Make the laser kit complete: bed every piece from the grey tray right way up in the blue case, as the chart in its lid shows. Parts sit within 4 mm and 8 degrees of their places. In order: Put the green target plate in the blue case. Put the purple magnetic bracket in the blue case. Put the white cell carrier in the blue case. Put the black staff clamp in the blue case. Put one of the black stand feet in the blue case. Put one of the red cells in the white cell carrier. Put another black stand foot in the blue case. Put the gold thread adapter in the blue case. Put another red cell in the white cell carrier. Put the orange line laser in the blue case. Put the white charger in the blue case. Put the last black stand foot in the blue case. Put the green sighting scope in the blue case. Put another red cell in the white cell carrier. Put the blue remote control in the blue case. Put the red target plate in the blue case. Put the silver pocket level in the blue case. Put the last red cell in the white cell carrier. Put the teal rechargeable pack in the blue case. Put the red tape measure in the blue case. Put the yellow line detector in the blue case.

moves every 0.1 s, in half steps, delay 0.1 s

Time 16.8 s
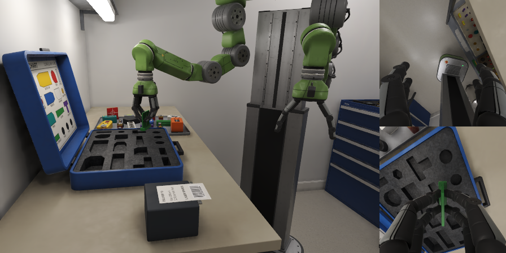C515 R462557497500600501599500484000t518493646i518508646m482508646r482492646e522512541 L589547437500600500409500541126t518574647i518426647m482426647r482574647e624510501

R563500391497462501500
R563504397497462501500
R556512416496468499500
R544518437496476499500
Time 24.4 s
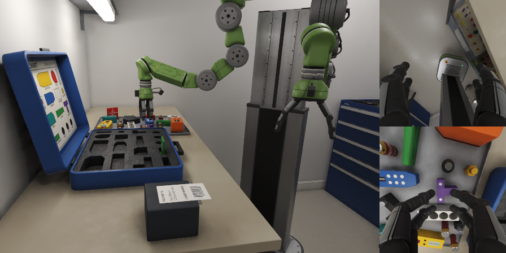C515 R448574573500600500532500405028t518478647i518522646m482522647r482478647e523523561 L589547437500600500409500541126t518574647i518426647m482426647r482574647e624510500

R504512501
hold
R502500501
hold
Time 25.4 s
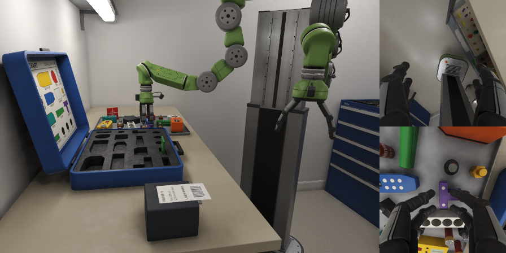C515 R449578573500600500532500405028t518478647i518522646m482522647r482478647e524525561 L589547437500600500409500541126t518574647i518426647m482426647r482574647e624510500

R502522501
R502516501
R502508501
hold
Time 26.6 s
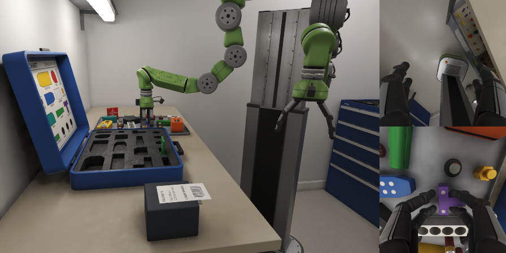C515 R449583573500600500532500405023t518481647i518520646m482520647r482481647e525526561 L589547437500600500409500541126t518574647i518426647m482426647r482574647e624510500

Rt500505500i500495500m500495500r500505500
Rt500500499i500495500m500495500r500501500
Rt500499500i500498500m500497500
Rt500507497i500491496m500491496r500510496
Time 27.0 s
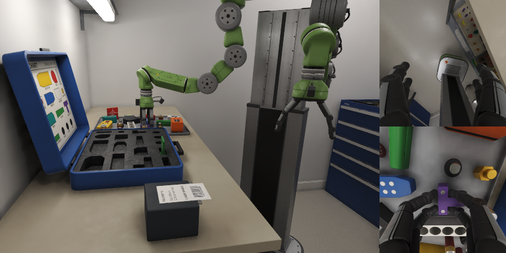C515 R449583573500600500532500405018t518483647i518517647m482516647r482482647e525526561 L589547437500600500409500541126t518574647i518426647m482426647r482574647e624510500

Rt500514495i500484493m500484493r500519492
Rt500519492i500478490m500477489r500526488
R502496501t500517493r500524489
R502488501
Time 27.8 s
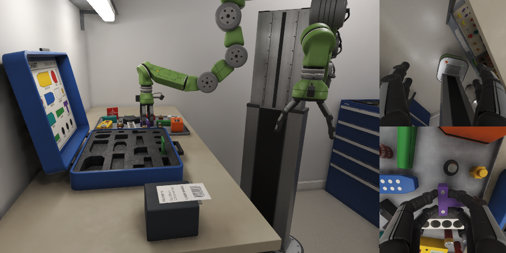C515 R449574573500600500533500405014t518486646i518516646m482515646r482485646e524524561 L589547437500600500409500541126t518574647i518426647m482426647r482574647e624510500

R500430470500474500500
R496446446500454500500
R495464426501438498500
R494480411499424497500
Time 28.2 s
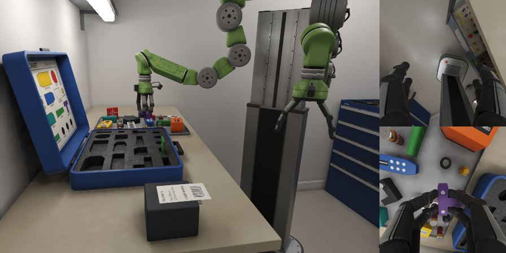C515 R448563562500600501561501421014t518486646i518516646m482515646r482485646e523518558 L589547437500600500409500541126t518574647i518426647m482426647r482574647e624510500

R493492402498416499500
R492496397500414500500
R494498398499414502500
R494502404497420501500
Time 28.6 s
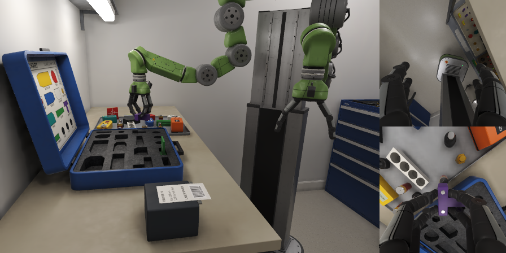C515 R446562540500600501597500474014t518486646i518516646m482515646r482485646e520515553 L589547437500600500409500541126t518574647i518426647m482426647r482574647e624510500

R494508415498428499500
R496514435498444499500
R499518455497460501500
R500516477497478501500
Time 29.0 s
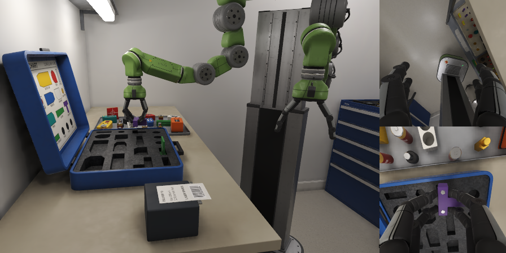C515 R445565524500600501598499518014t518486646i518516646m482515646r482485646e517515549 L589547437500600500409500541126t518574647i518426647m482426647r482574647e624510501

R501512492
R503508499
hold
R501498503
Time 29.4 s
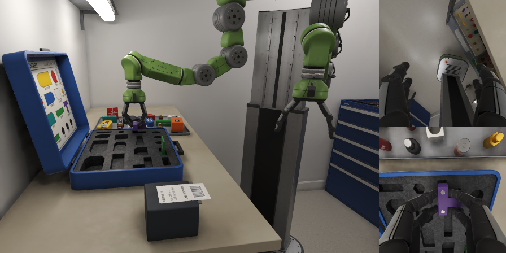C515 R445568523500600500598500522014t518486646i518516646m482515646r482485646e517516548 L589547437500600500409500541126t518574647i518426647m482426647r482574647e624510501

hold
hold
R499502502500498500500
R499506504
R499508504
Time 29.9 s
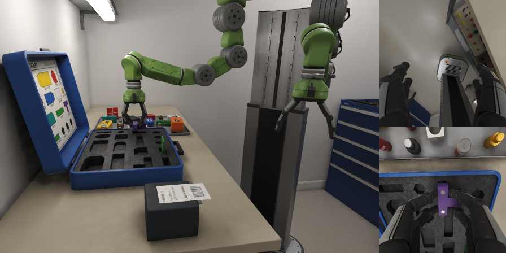C515 R444568523500600500597500522014t518486646i518516646m482515646r482485646e516516548 L589547437500600500409500541126t518574647i518426647m482426647r482574647e624510501

R501506503
R502504501
R502502501
R502500501
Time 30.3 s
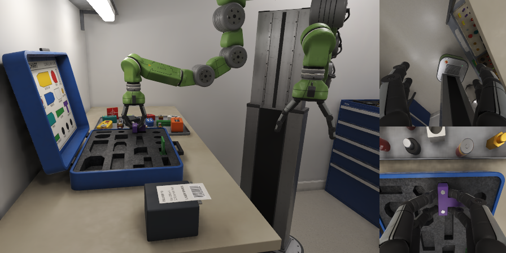C515 R444570524500600500597500522014t518486646i518516646m482515646r482485646e516517548 L589547437500600500409500541126t518574647i518426647m482426647r482574647e624510501

hold
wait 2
R502500501
R503502499
R504504499
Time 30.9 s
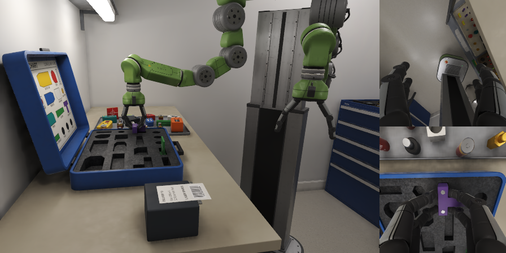C515 R444571524500600500597500522014t518486646i518516646m482515646r482485646e516517548 L589547437500600500409500541126t518574647i518426647m482426647r482574647e624510501

R504506501
R502508501
R502508501
R502508501
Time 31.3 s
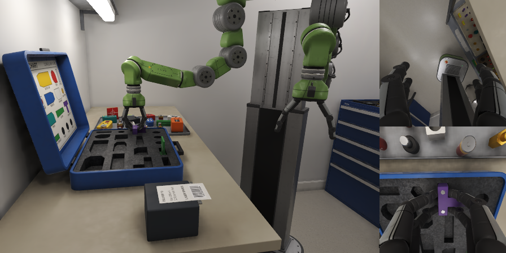C515 R444573523500600500597500522014t518486646i518516646m482515646r482485646e517518548 L589547437500600500409500541126t518574647i518426647m482426647r482574647e624510501

R501508503
R501506503
R502506501
hold
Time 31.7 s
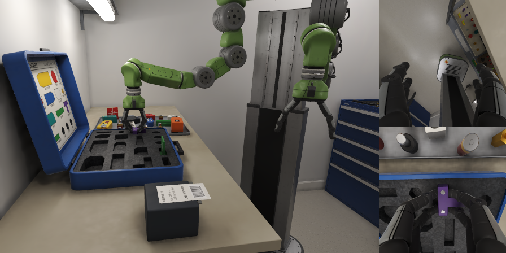C515 R444575523500600500597500522014t518486646i518516646m482515646r482485646e517518548 L589547437500600500409500541126t518574647i518426647m482426647r482574647e624510501

R502498501
hold
hold
hold
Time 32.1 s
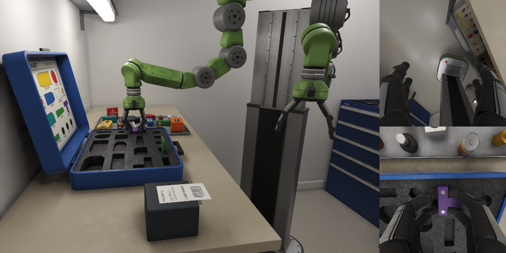C515 R444575523500600500597500522014t518486646i518516646m482515646r482485646e516518548 L589547437500600500409500541126t518574647i518426647m482426647r482574647e624510500

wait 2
R502500501t500510496i500485494m500485493r500515494
R502502501t500502499i500496499m500496499r500504499
R502500501t500499500i500501500m500501500r500499500
R504498501500498500500t500499500i500501500m500501500r500498500
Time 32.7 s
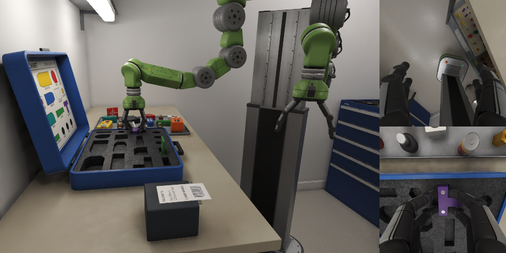C515 R444575523500600500597500522017t518484646i518517646m482516647r482484646e517518548 L589547437500600500409500541126t518574647i518426647m482426647r482574647e624510501

R502496501t500498500i500502500m500502500r500498500
R502496501t500498500i500502500m500502500r500498500
R508496503t500493500i500507500m500507500r500493500
R511496504t500488500i500514500m500514500r500488500
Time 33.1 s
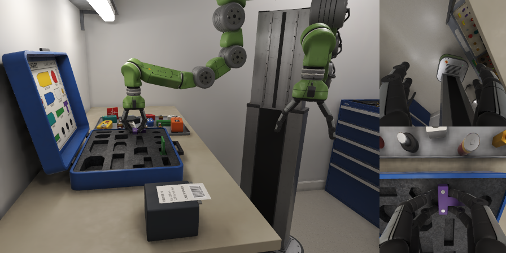C515 R444574523500600500597500523023t518481646i518520647m482519647r482481647e517518549 L589547437500600500409500541126t518574647i518426647m482426647r482574647e624510501

R514496503t500484500i500522499m500521499r500484500
R516498504t500485500i500520499m500524498r500484500
R516500504t500490500i500513499m500519498
R514498503i500507500m500507500
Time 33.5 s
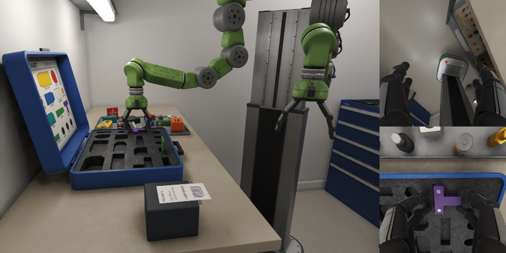C515 R447574524500600500597500523062t518464647i518541646m482543645r482464647e520519549 L589547437500600500409500541126t518574647i518426647m482426647r482574647e624510501

R509488503i500499501m500497501
R503478503i500496501m500493502
R498466512
R492460529
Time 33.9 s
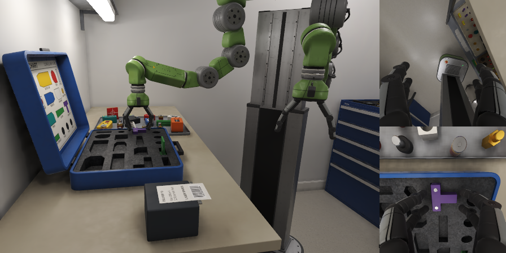C515 R448570525500600500597500523062t518462647i518540647m482540647r482462647e520517550 L589547437500600500409500541126t518574647i518426647m482426647r482574647e624510501

R481462553500498500500
R471470575
R463484597500496500500
R457496612
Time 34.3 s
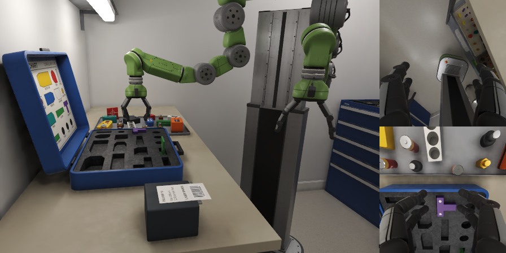C515 R442564541500600500597500525061t518462647i518539647m482539647r482462647e517514553 L589547437500600500409500541126t518574647i518426647m482426647r482574647e624510501

R455504618500496500500
R456510616502496501500
R462520601502496501500
R472530579
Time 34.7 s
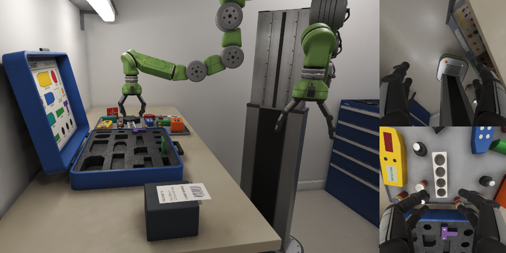C515 R432566565501600499596499528061t518462647i518539647m482539647r482462647e508512560 L589547437500600500409500541126t518574647i518426647m482426647r482574647e624510500

R481534553501498503500
R491536531
R498530512
R501520503
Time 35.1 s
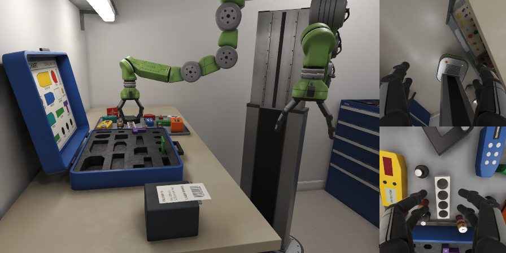C515 R429574573501600499596500529061t518462647i518539647m482539647r482462647e505514563 L589547437500600500409500541126t518574647i518426647m482426647r482574647e624510500

R503508499
R503502499
hold
hold
hold
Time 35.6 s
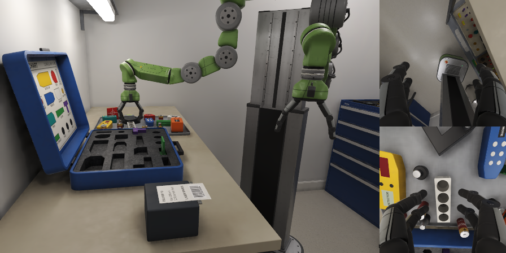C515 R429576573500600500596500529061t518462647i518539647m482539647r482462647e505514563 L589547437500600500409500541126t518574647i518426647m482426647r482574647e624510500

hold
hold
R504498499
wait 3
R504502499t500505500i500495500m500495500r500505500
R505508498
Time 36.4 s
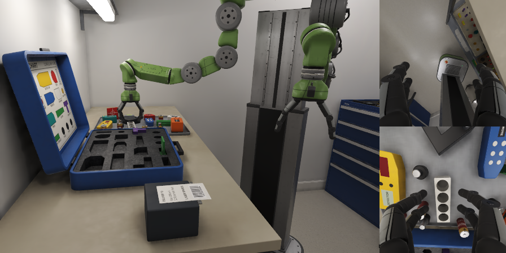C515 R429576573500600500596500529061t518462647i518539647m482539647r482462647e506515563 L589547437500600500409500541126t518574647i518426647m482426647r482574647e624510500

R505516498t500505500i500495500m500495500r500505500
R504522499t500504500i500495500m500495500r500505500
R504522499t500504499i500494499m500493499r500506499
R504516499t500502500i500498500m500497500r500502500
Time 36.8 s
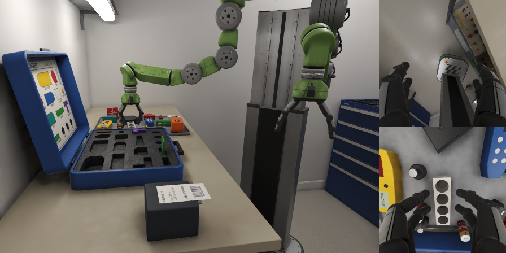C515 R429580572500600500596500529049t518468647i518533647m482533647r482468647e506516563 L589547437500600500409500541126t518574647i518426647m482426647r482574647e624510500

R504508501t500504499i500494499m500494498r500506499
R502502501t500500501i500500501m500501500r500500501
hold
hold
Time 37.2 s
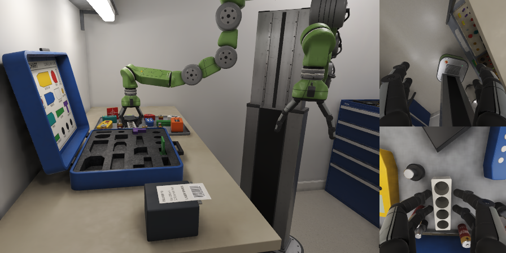C515 R429582572500600500596500529044t518470647i518530647m482529646r482471647e506517563 L589547437500600500409500541126t518574647i518426647m482426647r482574647e624510500

R504498501t500499500i500501500r500499500
hold
Rt500504499i500496499m500497500r500504499
Rt500506500i500494500m500495500r500505500
Rr500505500
Rt500505500i500495500m500495500r500505500
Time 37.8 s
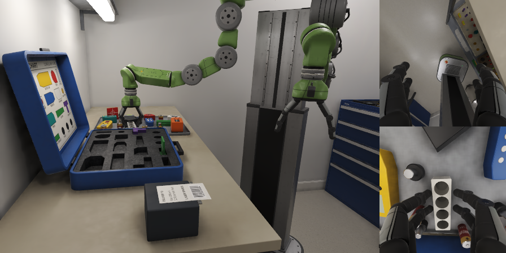C515 R430582572500600500596500529037t518474647i518527647m482527647r482473647e506517563 L589547437500600500409500541126t518574647i518426647m482426647r482574647e624510500

Rt500505500i500494500m500495500r500505500
Rt500501500i500499500m500495500r500501500
Rt500504499i500494498m500495499r500505499
Rt500510496i500485494m500486495r500514495
Rt500516494i500476491m500479492r500523491
Rt500517494i500476491m500477491r500524491
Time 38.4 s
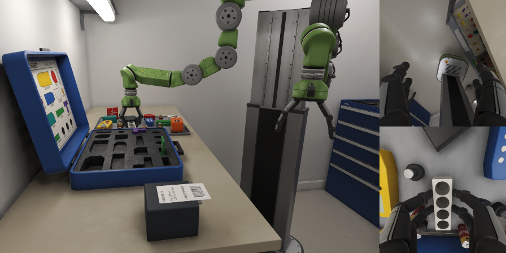C515 R430582572500600500596500529031t518477646i518523646m482523646r482476646e506517563 L589547437500600500409500541126t518574647i518426647m482426647r482574647e624510500

R502496501m500478492
R502486501
R502472501
R504452499
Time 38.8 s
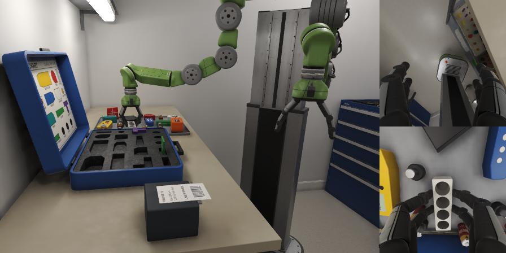C515 R429579573500600500596500529030t518477646i518523646m482523646r482477646e506516563 L589547437500600500409500541126t518574647i518426647m482426647r482574647e624510500

R503434497
R504424482
R508426460
R512442430
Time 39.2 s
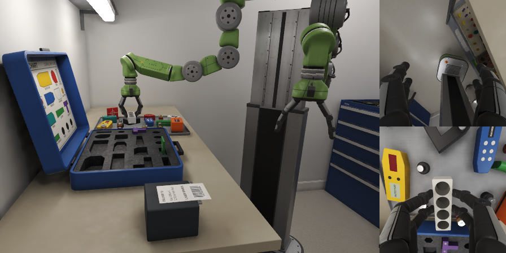C515 R430565568499600500596501529030t518477646i518523646m482523646r482477646e507512561 L589547437500600500409500541126t518574647i518426647m482426647r482574647e624510500

R516462404
R519478382501502498500
R520486369
R521492365498502499500
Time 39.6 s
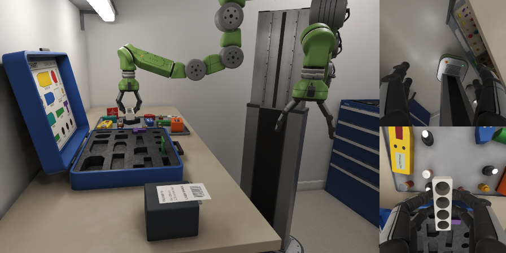C515 R434559544500600501596500528030t518477646i518523646m482523646r482477646e509511553 L589547437500600500409500541126t518574647i518426647m482426647r482574647e624510500

R521496365498502499500
R522498368498502499500
R522496368498502499500
R521498365498502499500
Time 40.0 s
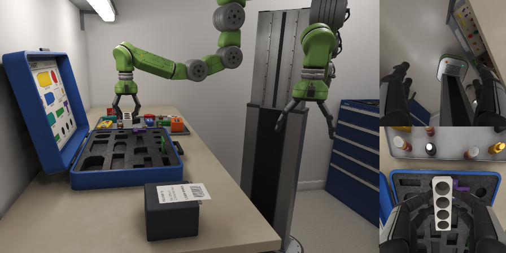C515 R438559514500600501597500526030t518477646i518523646m482523646r482477646e508511543 L589547437500600500409500541126t518574647i518426647m482426647r482574647e624510501

R521500365497502501500
R521500365497502501500
R521502365497502501500
R520502367497502501500
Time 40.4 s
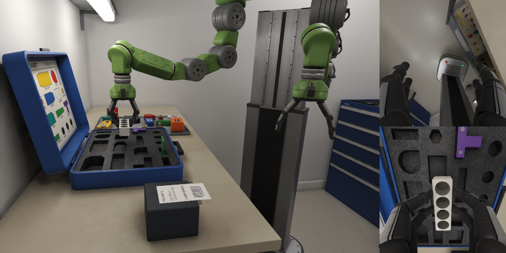C515 R442560484500600501597500525030t518477646i518523646m482523646r482477646e504509528 L589547437500600500409500541126t518574647i518426647m482426647r482574647e624510501

R520502367497502501500
R520506373497502501500
R519510383497502501500
R515516405496502501500
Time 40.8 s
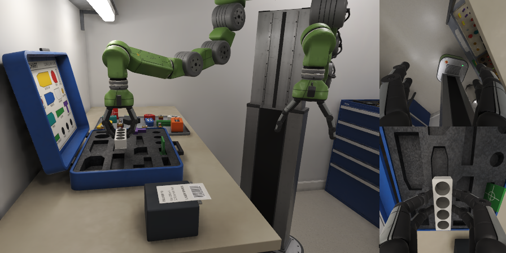C515 R446562456500600502597499523030t518477646i518523646m482523646r482477646e499501511 L589547437500600500409500541126t518574647i518426647m482426647r482574647e624510501

R511520434496502501500
R506520466
R500514487
R501508498
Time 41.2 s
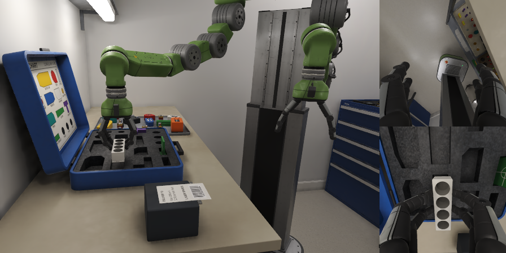C515 R447566446500600501597499522030t518477646i518523646m482523646r482477646e498497505 L589547437500600500409500541126t518574647i518426647m482426647r482574647e624510501

hold
hold
hold
R501498503
hold
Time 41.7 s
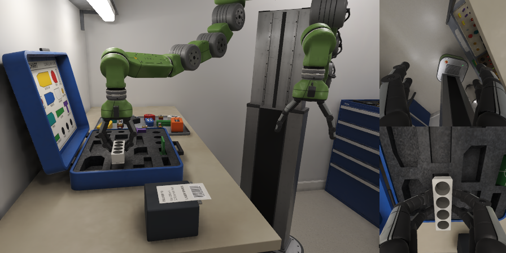C515 R447567446500600500597500522030t518477646i518523646m482523646r482477646e498497505 L589547437500600500409500541126t518574647i518426647m482426647r482574647e624510501

R499502504
R495506502500498500500
R497508503
R501506503
